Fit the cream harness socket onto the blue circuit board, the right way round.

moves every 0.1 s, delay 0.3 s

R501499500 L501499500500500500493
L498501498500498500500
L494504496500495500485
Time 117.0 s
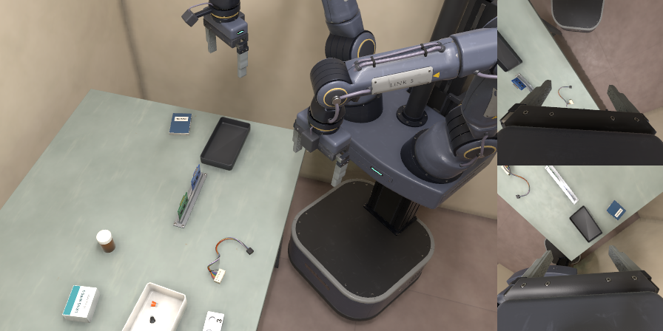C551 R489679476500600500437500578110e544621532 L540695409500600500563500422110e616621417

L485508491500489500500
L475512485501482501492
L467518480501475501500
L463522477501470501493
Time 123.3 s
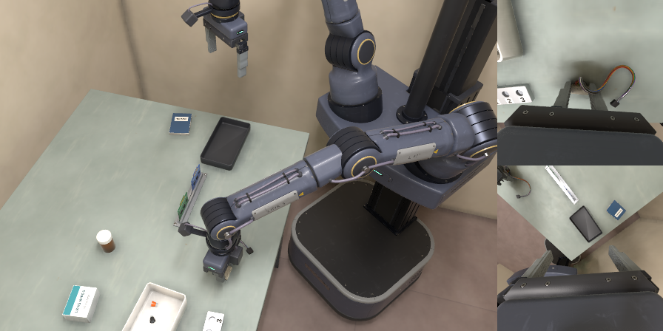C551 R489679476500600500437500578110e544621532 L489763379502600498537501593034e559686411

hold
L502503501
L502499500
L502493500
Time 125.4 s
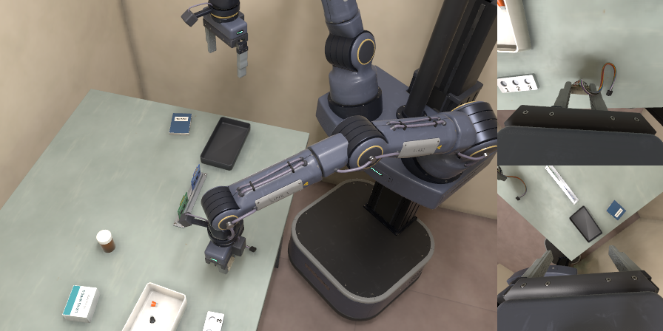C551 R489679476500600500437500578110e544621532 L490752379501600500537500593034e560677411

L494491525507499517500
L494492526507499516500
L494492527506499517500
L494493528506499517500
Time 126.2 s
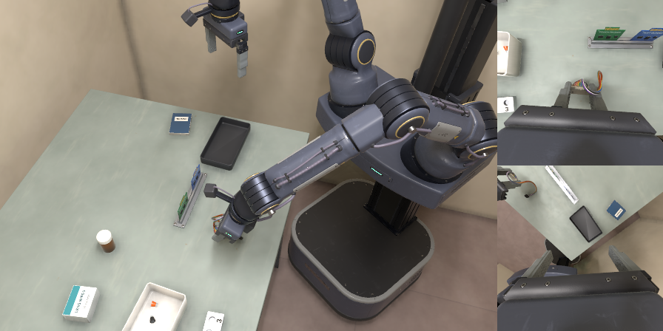C551 R489679477500600500437500578110e544621532 L484746399455588516534500594033e574651409

L494496531507499517500
L494496531506499517500
L493496530506499517500
L493496530506499518500
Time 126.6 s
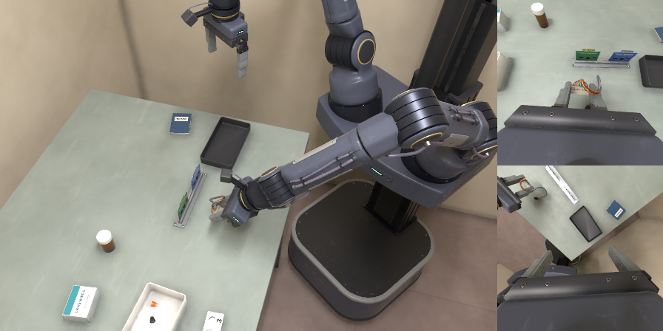C551 R489679477500600500437500578110e544621532 L481744412435573522532500595033e581651400

L492495528506499518500
L492495528506499519500
Re499500498 L491495526506499519500e503581484
L491496524506499518500e501581496
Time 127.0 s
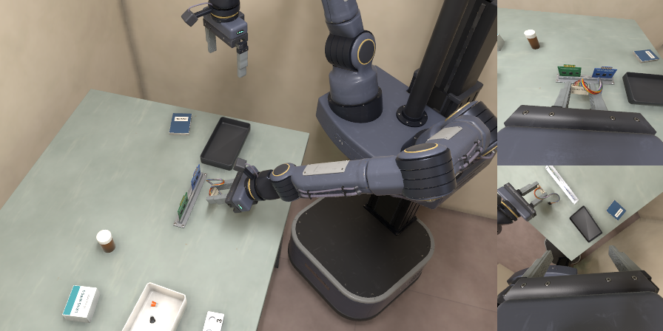C551 R489679476500600500437500578110e544621532 L478742427417549526530500595033e586678377

L490497523505499517500e502580505
L490498522505499517500e502577514
L489498520504499514500e500564520
L486501518503499510500e496552524
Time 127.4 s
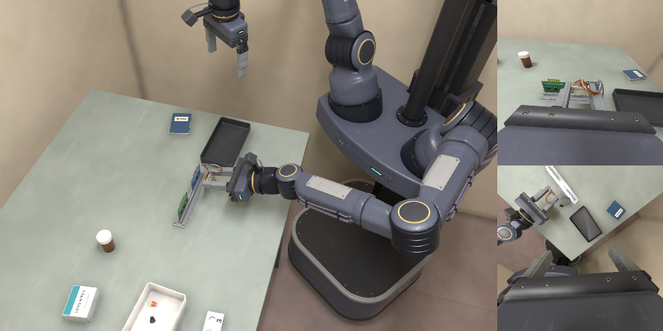C551 R489679476500600500437500578110e544621532 L474741436408527527528500596033e586702373

L487502514502500506500e494533521
L491501510501500503500e494515514
L495501505e496505507
Le498501503
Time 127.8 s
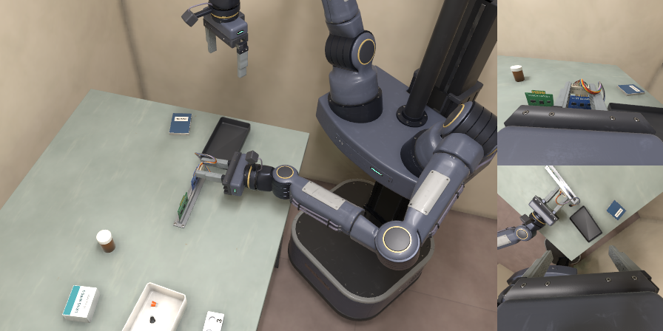C551 R489679476500600500437500578110e544621532 L468740444404507526526500597033e586729381

hold
hold
hold
hold
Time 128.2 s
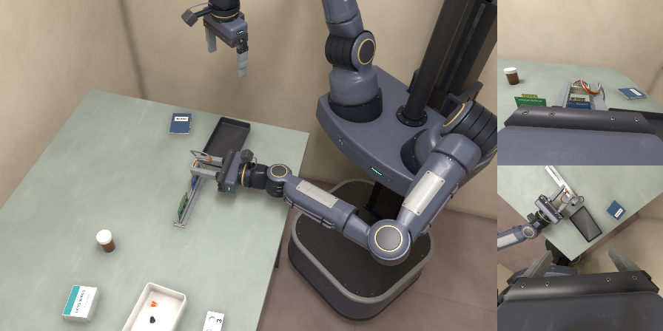C551 R489679476500600500437500578110e544620532 L465741447404504526526500597033e584733384

L501500500
L500501499e500501500
L500502498500499501500e500502501
L501503499e500502501
L501503500501500501500e500502501
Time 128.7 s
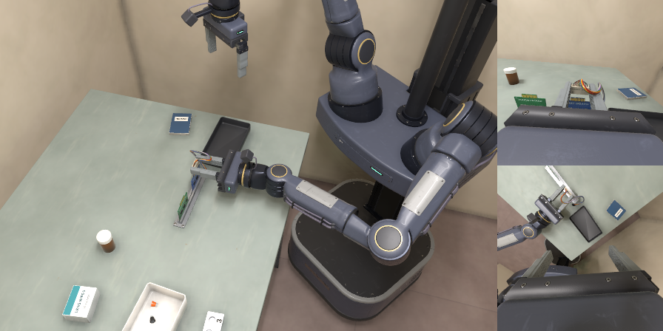C551 R489679476500600500437500578110e544620532 L465741447404504526526500597033e584733384

L501503500e500501501
L501502500e499499500
L501502500e498497500
L501501500e498496499
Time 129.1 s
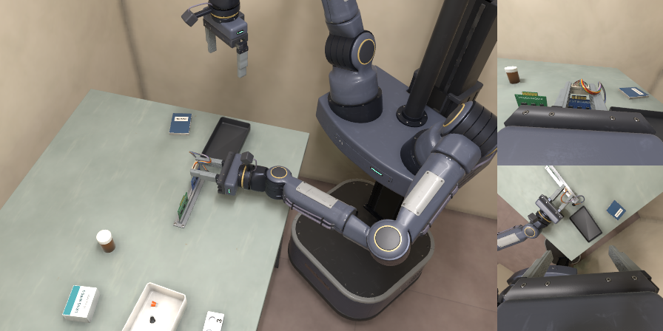C551 R489679476500600500437500578110e544621532 L465743446403503525525499597033e584734385

L501500500e498495499
L501501500e498495499
L501502500e498495499
L502503500
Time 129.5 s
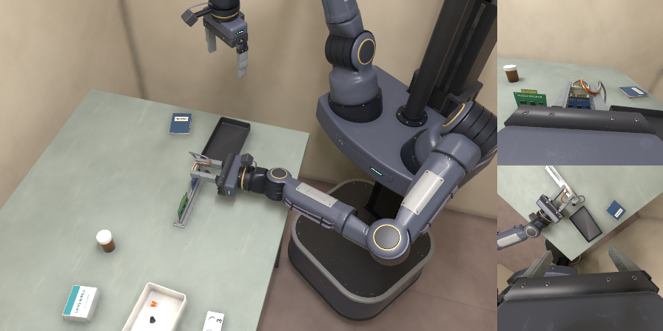C551 R489679476500600500437500578110e544621532 L465744446403503526526499597033e584732384

L502503500499500499500
L502504500
L502505500
L502506500
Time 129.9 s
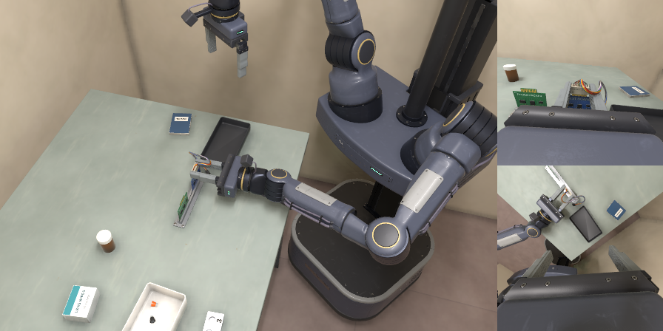C551 R489679477500600500437500578110e544621532 L465745446403503526526499597033e583732384

L502507500500500498500
L502507500
L502508500
L502509500500500497500
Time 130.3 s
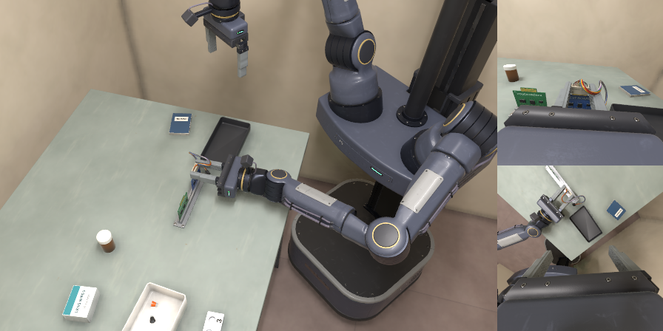C551 R489679477500600500437500578110e544621532 L465746446403503526526500597033e583732385

L502509500e497492498
L502508500e496490498
L502508500499500498500e497491498
Le497493499
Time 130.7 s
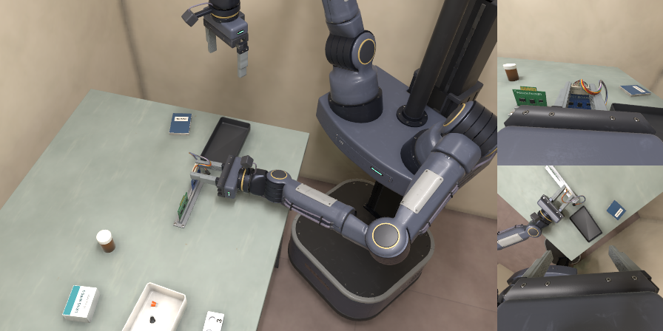C551 R489679476500600500437500578110e544621532 L465746446403503525525499597033e583733385

L502510500499500497500
hold
L502510500
L502511500
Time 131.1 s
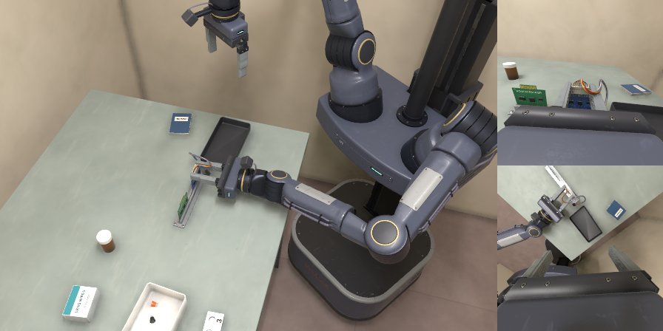C551 R489679476500600500437500578110e544621532 L465747446403503525525500597033e582730384

L501500500500500499500
L501500500499500498500
hold
hold
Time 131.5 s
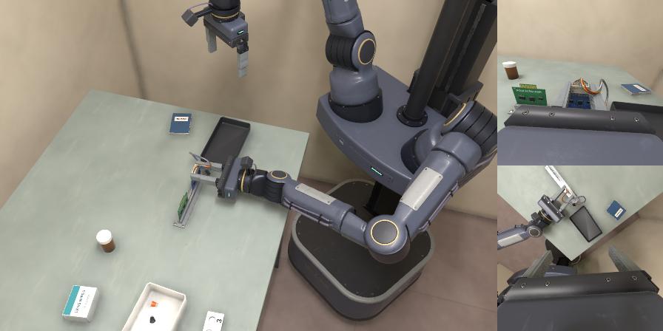C551 R489679476500600500437500578110e544621532 L465747446403503525525500597033e582730384

hold
hold
L502500500500500499500
hold
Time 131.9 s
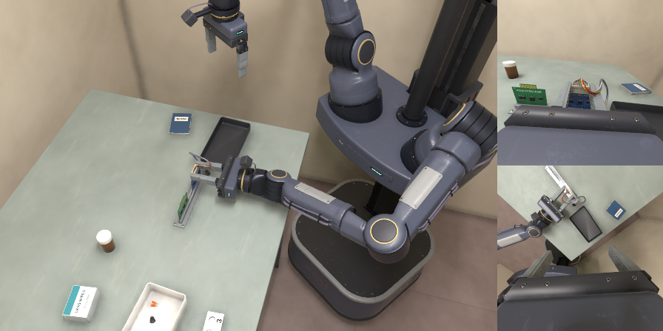C551 R489679476500600500437500578110e544621532 L465747446403505525525500597033e581728384

L502499500500500499500
hold
L502498500
L502498500500500500500
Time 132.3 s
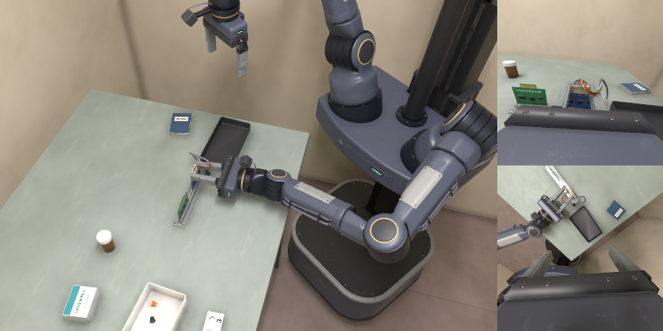C551 R489679477500600500437500578110e544621532 L465747446403506525525500597033e581727384

hold
hold
L502498500500500500519
hold
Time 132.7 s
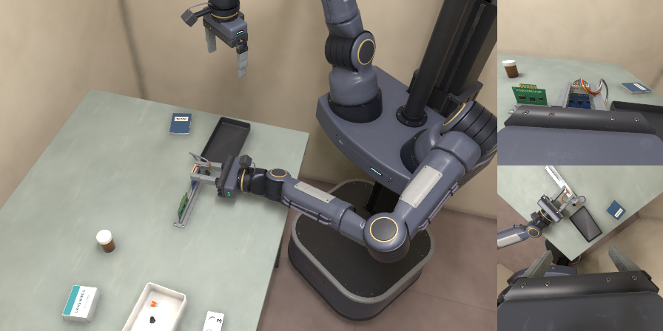C551 R489679476500600500437500578110e544621532 L465747446403507525525500597033e581726384

L502499500
hold
hold
hold
hold
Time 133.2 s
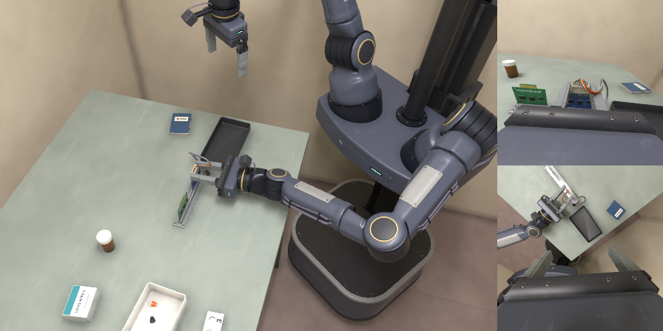C551 R489679477500600500437500578110e544621532 L465747446403507525525500597043e581726383

hold
L502499499
L507499498
L514498497
L524498494
L532496492
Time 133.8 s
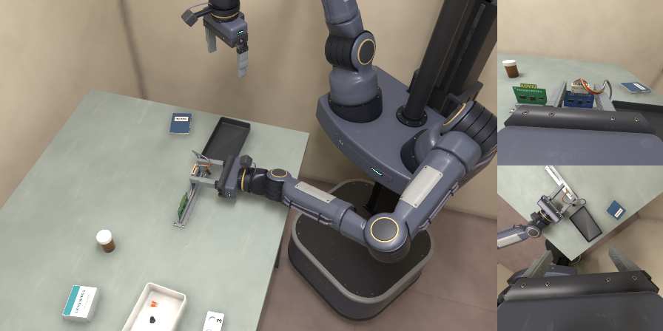C551 R489679476500600500437500578110e544621532 L465747446403507525525500597052e581726383

L535496491
L534494491
L531492492
L525490494
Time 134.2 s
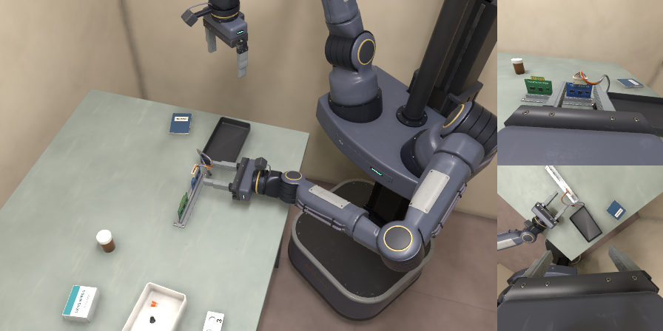C551 R489679476500600500437500578110e544621532 L476746443403507525525500597052e587725378

L516491497e510491491
L509493498e504491495
L504496499
L502498500
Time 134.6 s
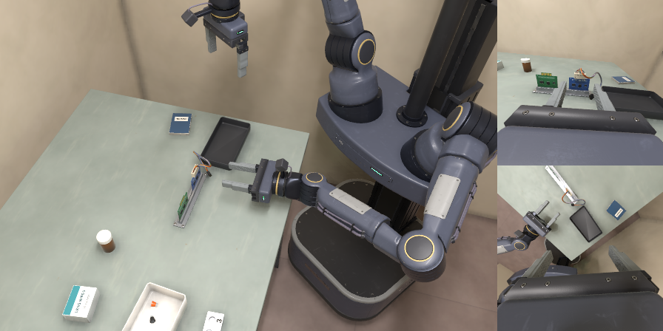C551 R489679476500600500437500578110e544621532 L489743440403507525525500597052e597722370

hold
hold
hold
hold
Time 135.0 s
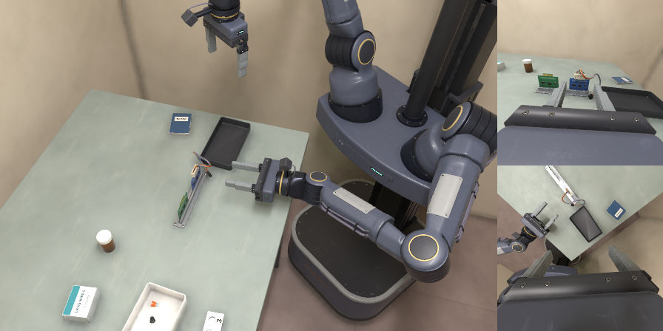C551 R489679476500600500437500578110e544621532 L489742440403507525525500597052e598720369

hold
L500500501
hold
hold
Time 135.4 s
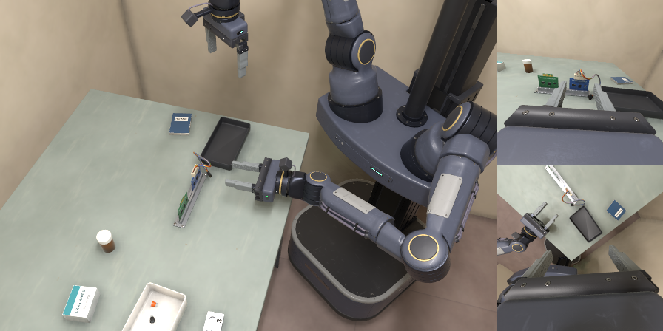C551 R489679476500600500437500578110e544621532 L489742440403507525525500597052e598720369

hold
L501499500
hold
hold
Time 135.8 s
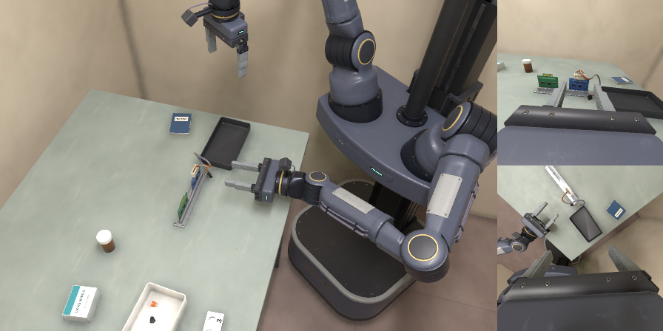C551 R489679476500600500437500578110e544621532 L489742440403507525525500597052e597721369

hold
hold
hold
hold
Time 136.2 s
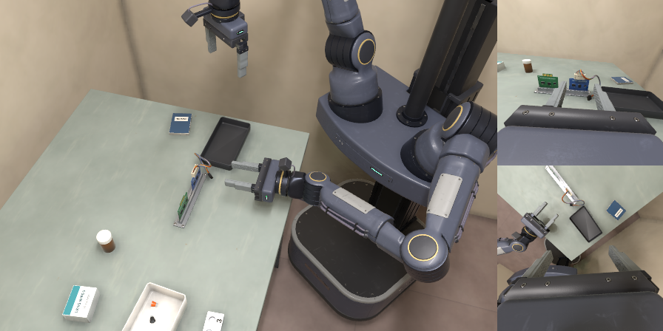C551 R489679476500600500437500578110e544621532 L489742440403507525525500597052e597721369

hold
hold
hold
hold
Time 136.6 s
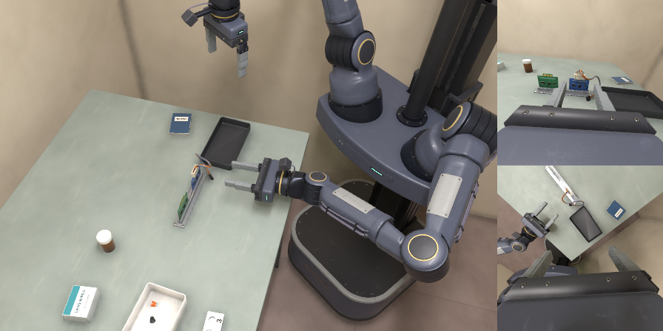C551 R489679476500600500437500578110e544621532 L489742440403507525525500597052e597721369

hold
hold
hold
hold
